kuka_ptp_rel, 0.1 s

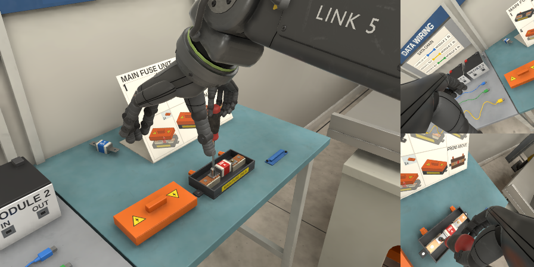R joints 111 6 -129 80 113 -74 156, 536 -36 242, 3 37 -93, -8 -92 -37, 23, tips 13 21 104, 18 56 105, 4 57 105, -10 51 103, -23 53 92. L joints 38 111 -23 128 94 -60 33, 399 377 425, 0 0 -100, -100 0 0, 81, tips 13 10 103, 18 -89 104, 3 -90 105, -11 -90 102, -24 -88 86. Torso joints 883. Base. Camera 201 678 648, 40 -76 -51, -89 -46 -1

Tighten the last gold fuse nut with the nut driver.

R: GRIP(7.6)
